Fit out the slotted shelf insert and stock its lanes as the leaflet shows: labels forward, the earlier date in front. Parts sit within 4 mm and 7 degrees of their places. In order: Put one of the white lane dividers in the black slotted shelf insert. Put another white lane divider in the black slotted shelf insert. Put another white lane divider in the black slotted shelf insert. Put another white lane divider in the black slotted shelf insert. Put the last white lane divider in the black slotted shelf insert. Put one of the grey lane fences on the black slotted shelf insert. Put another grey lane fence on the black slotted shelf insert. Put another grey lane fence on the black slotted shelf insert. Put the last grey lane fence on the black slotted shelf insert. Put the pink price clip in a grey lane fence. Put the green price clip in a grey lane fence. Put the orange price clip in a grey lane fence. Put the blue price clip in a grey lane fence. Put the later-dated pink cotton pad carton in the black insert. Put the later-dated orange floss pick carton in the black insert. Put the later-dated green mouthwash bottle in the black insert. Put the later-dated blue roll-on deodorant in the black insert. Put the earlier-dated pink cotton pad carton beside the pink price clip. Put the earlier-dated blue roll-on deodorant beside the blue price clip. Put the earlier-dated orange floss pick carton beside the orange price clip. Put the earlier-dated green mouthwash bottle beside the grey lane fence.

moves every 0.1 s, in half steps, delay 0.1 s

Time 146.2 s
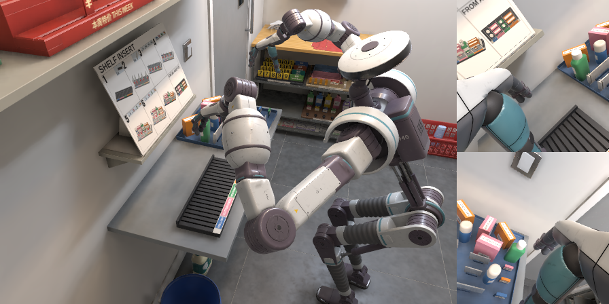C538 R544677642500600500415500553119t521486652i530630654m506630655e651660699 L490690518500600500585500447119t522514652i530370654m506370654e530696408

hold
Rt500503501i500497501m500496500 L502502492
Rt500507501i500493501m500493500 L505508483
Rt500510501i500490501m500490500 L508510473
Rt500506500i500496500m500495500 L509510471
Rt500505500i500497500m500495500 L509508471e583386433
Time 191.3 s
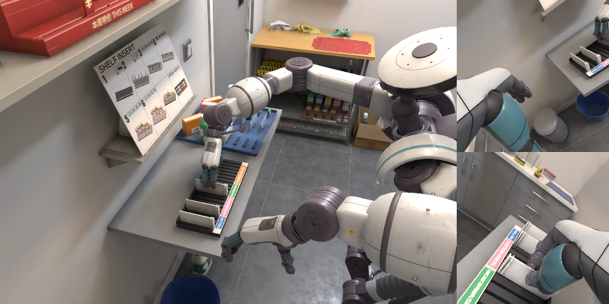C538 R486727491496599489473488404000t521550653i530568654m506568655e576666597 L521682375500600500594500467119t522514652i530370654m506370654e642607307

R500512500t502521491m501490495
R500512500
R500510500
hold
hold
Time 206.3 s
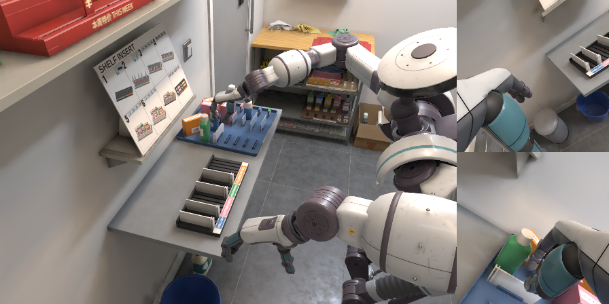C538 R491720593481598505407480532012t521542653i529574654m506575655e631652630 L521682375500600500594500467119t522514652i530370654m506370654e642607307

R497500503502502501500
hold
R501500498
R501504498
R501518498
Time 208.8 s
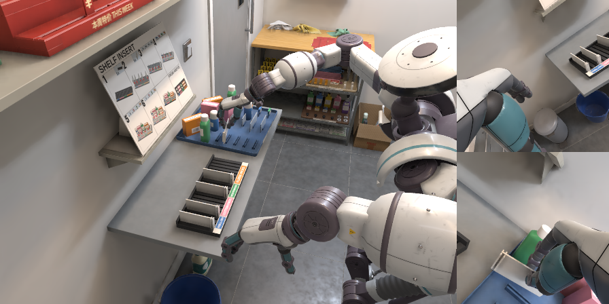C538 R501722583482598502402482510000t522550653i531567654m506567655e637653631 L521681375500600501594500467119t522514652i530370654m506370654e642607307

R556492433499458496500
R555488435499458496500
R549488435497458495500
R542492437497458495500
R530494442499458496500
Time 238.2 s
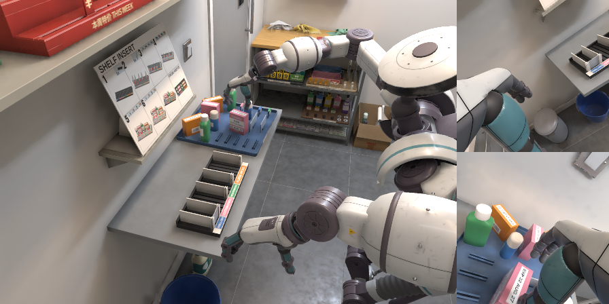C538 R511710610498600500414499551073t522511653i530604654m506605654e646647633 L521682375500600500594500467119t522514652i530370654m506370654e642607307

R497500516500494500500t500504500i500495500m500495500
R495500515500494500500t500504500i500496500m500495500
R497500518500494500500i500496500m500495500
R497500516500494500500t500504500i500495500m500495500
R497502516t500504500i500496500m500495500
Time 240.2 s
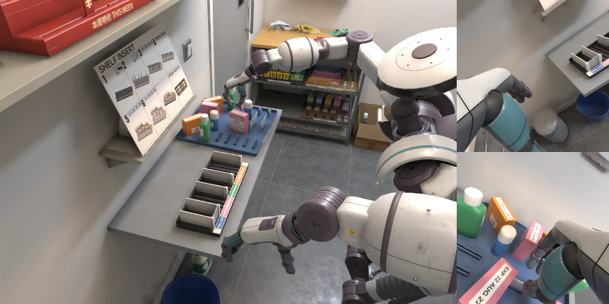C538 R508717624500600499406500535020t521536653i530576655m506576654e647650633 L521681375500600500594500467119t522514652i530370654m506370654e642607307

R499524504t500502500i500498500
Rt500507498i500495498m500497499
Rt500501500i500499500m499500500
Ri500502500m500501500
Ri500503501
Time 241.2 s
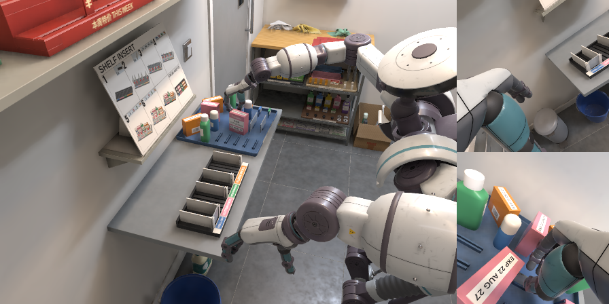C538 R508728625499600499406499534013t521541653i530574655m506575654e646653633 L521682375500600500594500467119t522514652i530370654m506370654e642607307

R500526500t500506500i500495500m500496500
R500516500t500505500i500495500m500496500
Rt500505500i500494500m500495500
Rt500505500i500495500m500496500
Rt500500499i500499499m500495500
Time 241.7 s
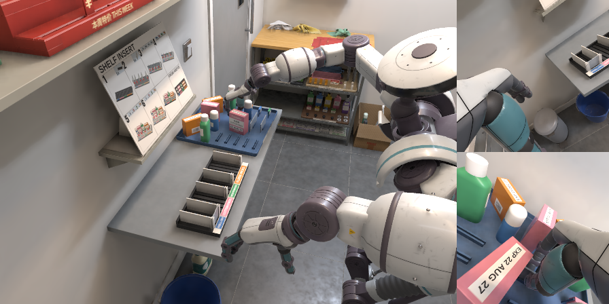C538 R508734625499600499406499533002t522547654i530569655m506570654e645655633 L521682375500600500594500467119t522514652i530370654m506370654e642607307

Rt500506498i500495498m500499499
Rt501515495i499490496m500497498
Rt502524491i499485494m500495497
R500494500t503524491i499484494m500493497
R500472500
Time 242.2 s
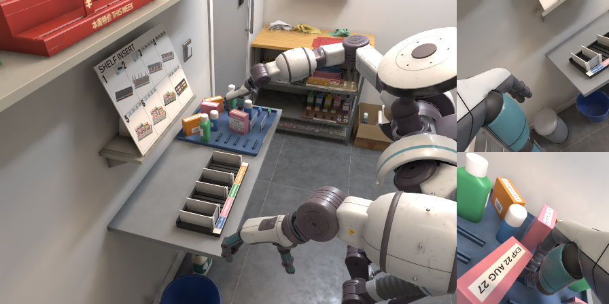C538 R508734625499600499406499533000t521549653i529567655m506568654e645655633 L521682375500600500594500467119t522514652i530370654m506370654e642607307

R500446500
R501422498i500484493e508476500
R502408499e509470498
R500398500e509470498
R499400502e507470498
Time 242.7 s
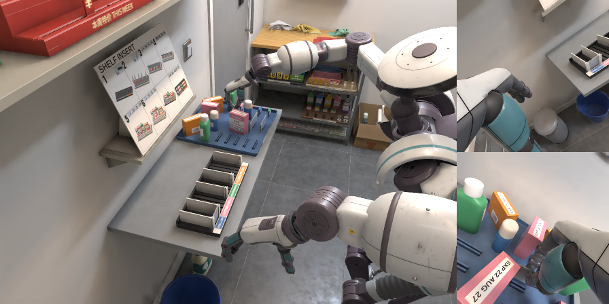C538 R508719625498600499406499533000t521549653i530566655m505568654e647650633 L521681375500600500594500467119t522514652i530370654m506370654e642607307

R500402500
R498400491
R497412468
R493426439
R491460412498498499500e479474494
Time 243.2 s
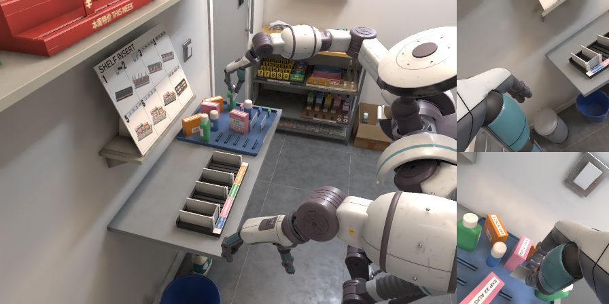C538 R508695622498600499406499534000t521549653i531566655m505568654e648644633 L521681375500600500594500467119t522514652i530370654m506370654e642607307

R489492390e471482493
R491514384498498499500e469484493
R492520383
R491520384
R490520380496498501500m501492496
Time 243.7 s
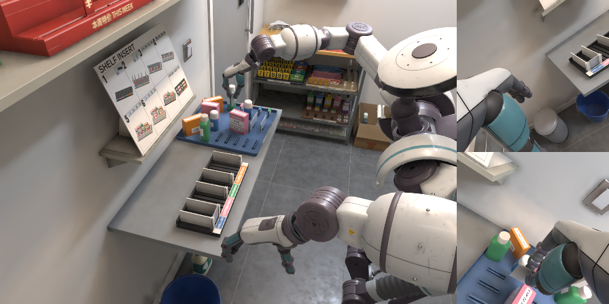C538 R506692597498600498405499532000t521549653i531566655m505568654e641640631 L521682375500600500594500467119t522514652i530370654m506370654e642607307

R492522383e448490486
R492522383e441486482
R492520383498498499500e434486478
R492522383e432492477
R491520384498498501500e429490472
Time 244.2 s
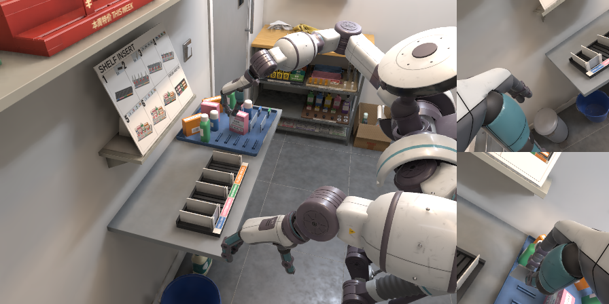C538 R505697567498600496405500531000t522549653i531566655m506568654e627637627 L521682375500600500594500467119t522514652i530370654m506370654e642607307

R494522383e426494469
R494524383498498501500e421496464
R494522383e418492459
R492520383498498501500e416496454
R494520383e415496449
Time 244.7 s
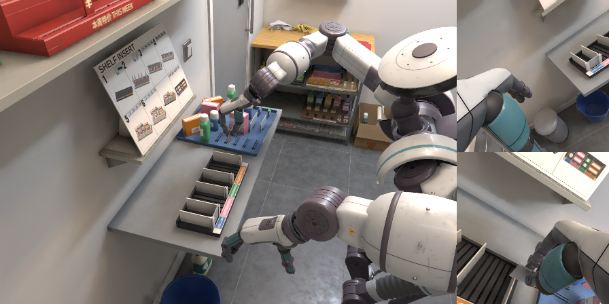C538 R503703537497600494405499530000t522549653i531566655m506568654e608635618 L521681375500600500594500467119t522514652i530370654m506370654e642607307

R494524383496498499500e413500442
R494522383e414500438
R494522383498498501500e415506435
R495522392e423508437
R497530420e440512449
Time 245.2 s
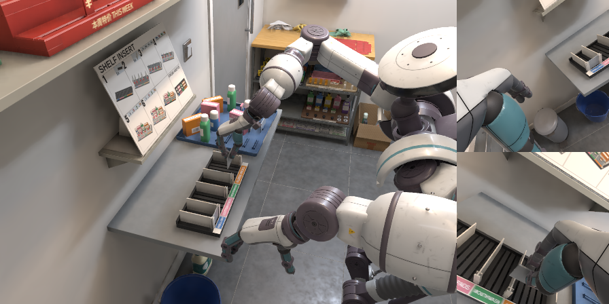C538 R502708508498600493404500529000t522549653i531566655m506568654e587635604 L521682375500600500594500467119t522514652i530370654m506370654e642607307

R498536451e462514468
R499524481
hold
R502500501
hold
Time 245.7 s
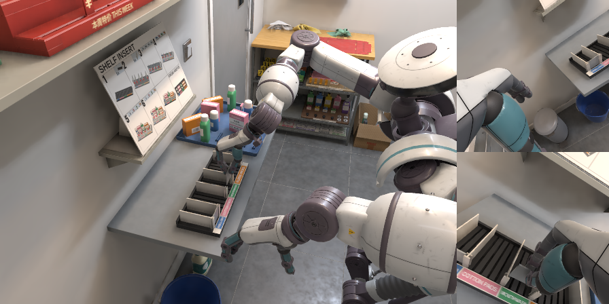C538 R502714496497600492404500529000t522549653i531566655m506568654e578638596 L521682375500600500594500467119t522514652i530370654m506370654e642607307

hold
hold
R500500500499502502500
R502502501502506507500
R502506501503510509500
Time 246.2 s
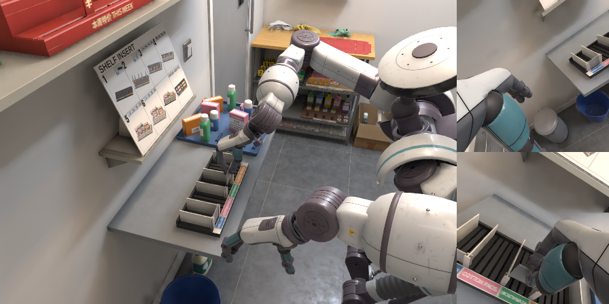C538 R502714496497600492404499529000t522549653i531566655m506568654e578638596 L521682375500600500594500467119t522514652i530370654m506370654e642607307

R501510498
R500512500
R500512500502500501500
R501508502
R501504504
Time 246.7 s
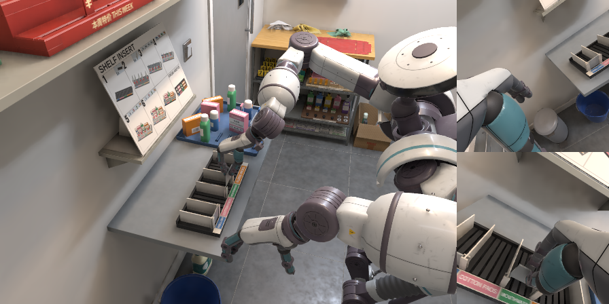C538 R502716496492600494406495533000t522549653i531566655m506568654e576639595 L521682375500600500594500467119t522514652i530370654m506370654e642607307

R501506504
R500510500
R501512498502500499500
R499512498505500497500
R499512496507500498500
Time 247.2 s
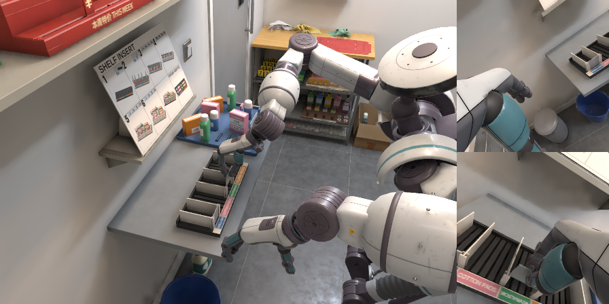C538 R502718496492600495406494533000t522549653i531566655m506568654e576640595 L521681375500600500594500467119t522514652i530370654m506370654e642607307

R499512496509500498500
R499512496509500498500e485490481
R499512498
R499512498502500499500
R500510500
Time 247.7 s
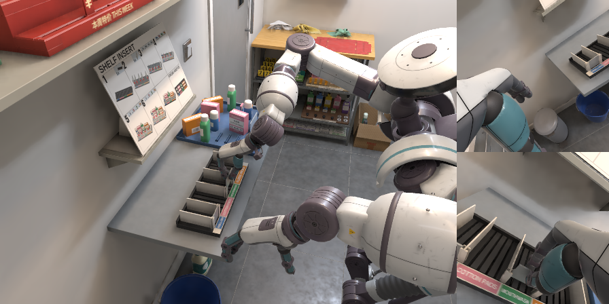C538 R502722496494600501406494533000t522549653i531566655m506568654e573640591 L521682375500600500594500467119t522514652i530370654m506370654e642607308

R500512500
R500512500
R500512500t504523491i498485494m501491495
R500512500
R500514500
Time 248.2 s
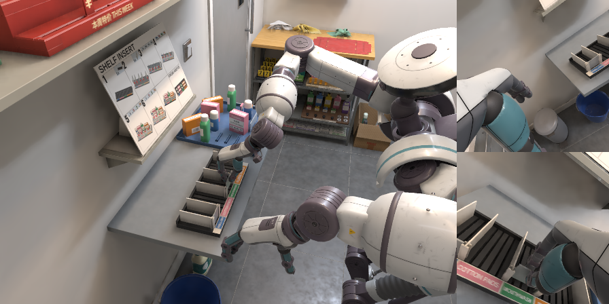C538 R502724496494600501406494533000t522549653i530566655m506568654e572641590 L521681375500600500594500467119t522514652i530370654m506370654e642607308

R500514500
R500512500
R500512500
R500512500
R500512500
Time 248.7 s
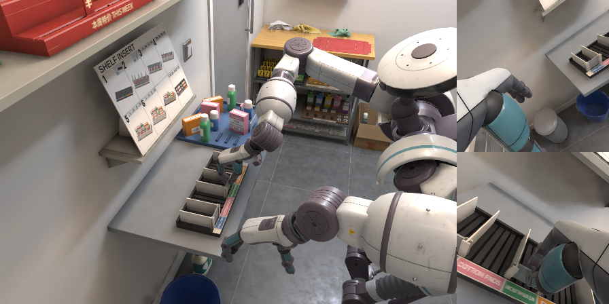C538 R502728496494600501406494533000t522549653i529566655m507567654e571644590 L521682375500600500594500467119t522514652i530370654m506370654e642607307

R500508500
hold
hold
R500502500
Rt503515494i500490496m500495497
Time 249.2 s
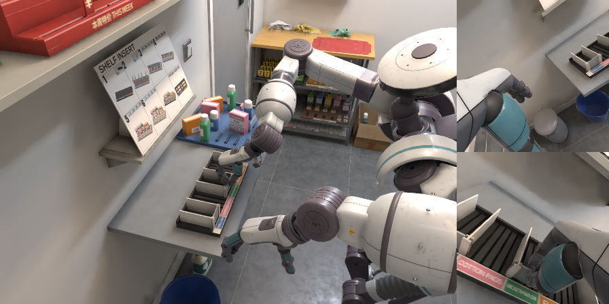C538 R502729496494600501406494533000t522549653i529566655m507567654e571645590 L521681375500600500594500467119t522514652i530370654m506370654e642607307

R500500500t501504499i500498499m500499499e500492500
R500498500t500499500i500501500m500501500 Le499498498
hold
Rt500499500m500501500
Ri500501500
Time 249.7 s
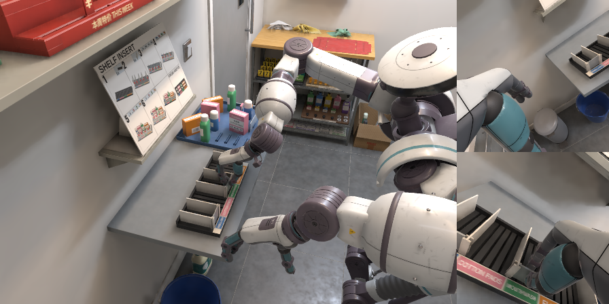C538 R502728496494600501406494533001t521547653i529568655m507569654e571643590 L521681375500600500594500467119t522514652i530370654m506370654e642607307

Rt500497500i500504500m500504500
Rt500494499i500508499m500506500
Ri500506499
Rt500497500i501503500m499502500
R500492500m499499500
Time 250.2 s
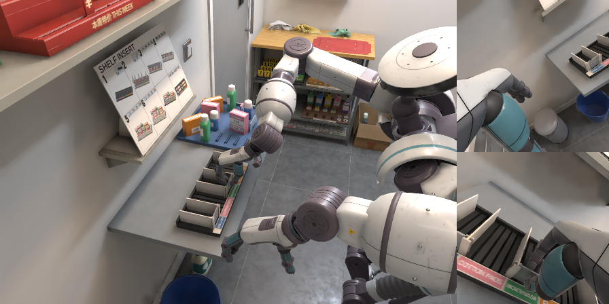C538 R502729496494600501406494533012t521542653i529574654m507575654e571643590 L521682375500600500594500467119t522514652i530370654m506370654e642607307

R500474500i500499500
R502456507t500501500i500499500
R508450530
R514456557
R523466584499500498500e570478565
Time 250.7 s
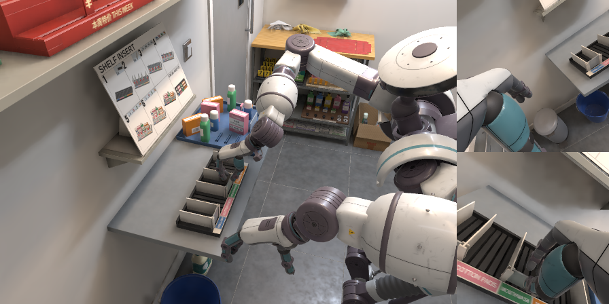C538 R502722498494600501406494533012t521542653i530574655m506574654e574640592 L521682375500600501594500467119t522514652i530370654m506370654e642607307

R528474600e584482574
R530478607e595490579
R530478607499500498500m500501500e599494574
R530480607e601498568
R528478607e602500562
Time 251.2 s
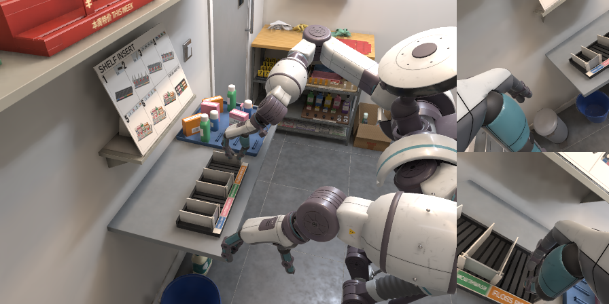C538 R508715522495600501406495533012t521542653i530574655m506574654e595636610 L521682375500600501594500467119t522514652i530370654m506370654e642607307

R528480607501502498500e600504555
R528484607e600506549
R530486607e605508546
R530488609499500498500e605512540
R528490609e602516535
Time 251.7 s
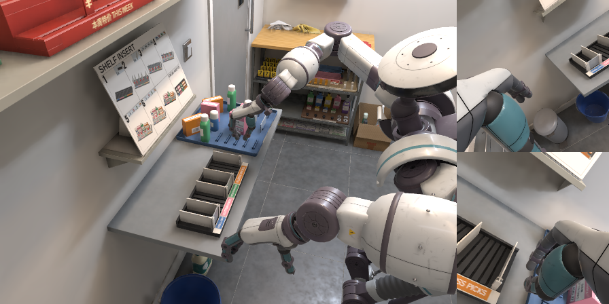C538 R515711549496600501406496533012t521542653i530574655m506575654e620638625 L521682375500600501594500467119t522514652i530370654m506370654e642607307

R528496609e598522530
R528494609e597522525
R528498609e592522520
R530502609499502498500e586520513
R527504611e581522510 Le499502502
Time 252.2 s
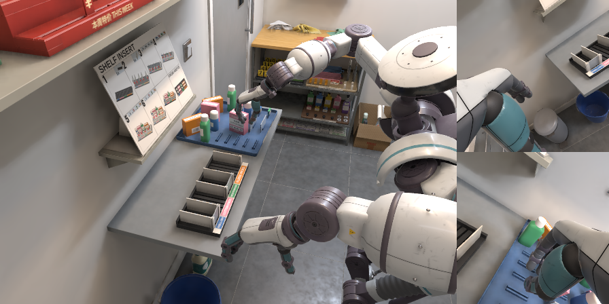C538 R522709576497600500406497533012t521542653i530574655m506575654e645643632 L521681375500600501594500467119t522514652i530370654m506370654e642607307

R528504609e577526509
R526502608e570520504
R526512606501500498500e564518503
R524520599
R518534579
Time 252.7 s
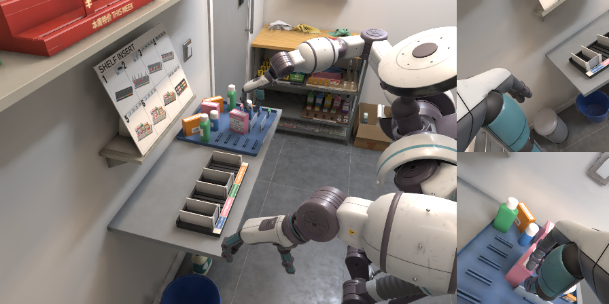C538 R529710604498600499406499534012t521542653i530574655m506575654e663648634 L521682375500600501594500467119t522514652i530370654m506370654e642607307

R514554557
R508558530
R503548511
R500526500500500500500
R500508500
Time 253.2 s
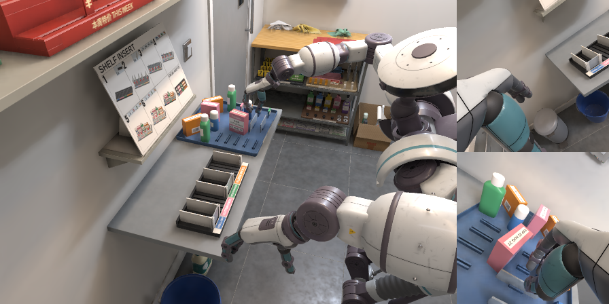C538 R531721616499600500406499534012t521542653i530574655m506575654e669653634 L521681375500600500594500467119t522514652i530370654m506370654e642607307

hold
hold
R501520498
R501540498
R501550498
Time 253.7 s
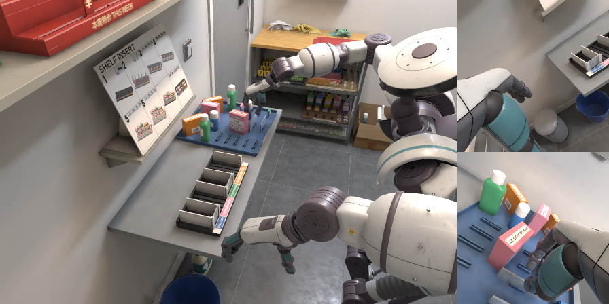C538 R531723616499600499406499534012t521542653i530574655m506575654e669653634 L521681375500600500594500467119t522514652i530370654m506370654e642607307

R498542499t500501500i500498500m500499500e489500503
R500530500t500504500i500495500m500496500
R500520500500500500500t500504500i500495500
R502512501t500504500i500495500m500496500
Rt500504500i500494500m500496500
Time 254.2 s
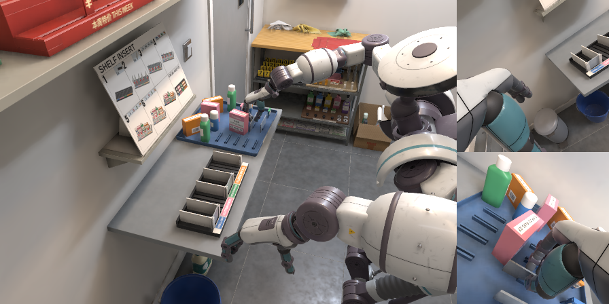C538 R531733616499600499406499534006t521545653i530570655m506572654e667654634 L521682375500600500594500467119t522514652i530370654m506370654e642607307

Rt500504500m500496500
Rt500499500i500499499m500495500
Rt500504498i500495498m500500499
Rt501514495i499490496m501498498
Rt502523492i499485495m501496498
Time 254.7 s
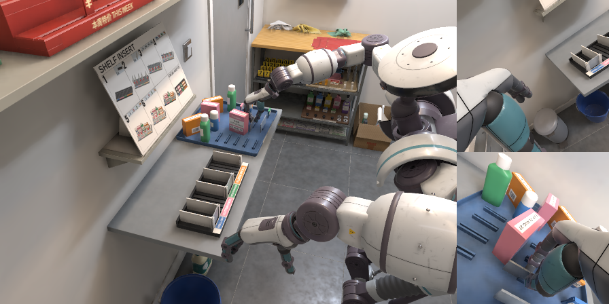C538 R531733616499600499406499534001t521546653i530566655m505567654e667654634 L521682375500600500594500467119t522514652i530370654m506370654e642607307

R500488500t503524491i499484493m501494497
R500466500m500494497
R501438498t503522492
R501418498
R505414483
